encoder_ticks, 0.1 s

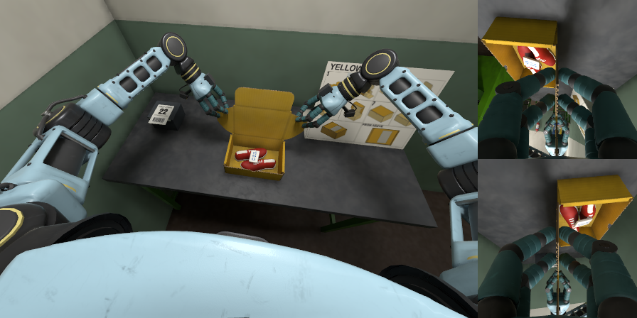R joints 70 42 -65 78 106 -84 -147, 539 -142 180, -8 57 -81, -99 0 11, 0, tips 18 -8 132, 19 8 132, -19 9 131, -19 -8 132. L joints 67 41 -60 77 102 -86 -147, 540 142 179, -9 -57 -81, 99 -1 -10, 0, tips 19 8 131, 19 -9 132, -19 -9 132, -19 8 131. Torso joints 683. Base. Camera 120 11 586, 49 8 -87, 16 -99 0
2846,2527,1312,2930,3249,1098,381,0,18,-8,132,19,8,132,-19,9,131,-19,-8,132,2813,2509,1366,2922,3213,1069,379,0,19,8,131,19,-9,132,-19,-9,132,-19,8,131,683,0,0,2048

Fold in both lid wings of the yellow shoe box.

2838,2547,1312,2968,3240,1123,426,0,18,-7,131,19,5,131,-19,6,131,-19,-6,131,2804,2529,1368,2961,3205,1093,428,0,19,0,127,19,4,125,-19,4,125,-19,-3,125,683,0,0,2048
